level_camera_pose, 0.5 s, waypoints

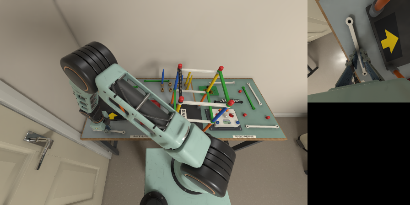R -298 785 288, 0 100 0, 10 0 99, 11. Base. Head 0 57. Camera 808, 0 84 54, 100 0 0
R426696322500600500510500599011 B500500500 E500500

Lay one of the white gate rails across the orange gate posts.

R408650325500600500559500581000 E500499
